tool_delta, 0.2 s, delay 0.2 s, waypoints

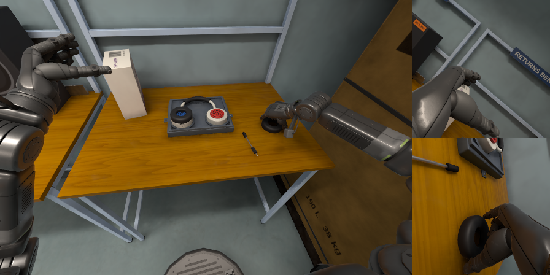R 300 467 521, 30 89 35, -76 0 65, 69, tips 15 -10 124, 15 104 124, 7 44 74, -10 40 66, -22 39 59. L -254 134 362, 59 1 81, 77 31 -56, 96, tips 15 12 123, 21 -106 124, 4 -106 125, -13 -107 122, -28 -104 102. Base. Camera 490, 1 73 68, 100 -1 0

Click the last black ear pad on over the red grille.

R502501503500500500499t500500500i500499500m500500500r500500500l500500500 L500500499500500500500 B500499500
